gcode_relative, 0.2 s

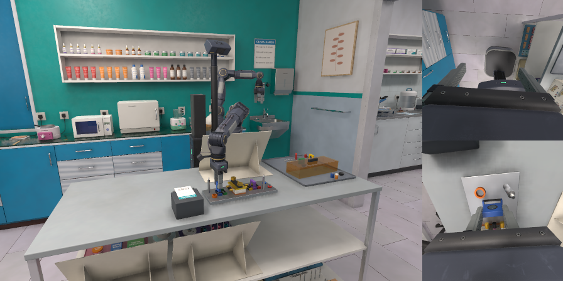R -225 -744 69, 0 0 -100, -7 100 0, 39. L 418 151 385, 0 0 -100, 0 -100 0, 110. Base. Camera -527 -1747 537, 25 94 -23, 97 -26 -1

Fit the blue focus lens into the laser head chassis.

T1 G91 G1 X0.6 Y0.3 Z-2.8 A0.0 B0.0 C0.0 S33.4
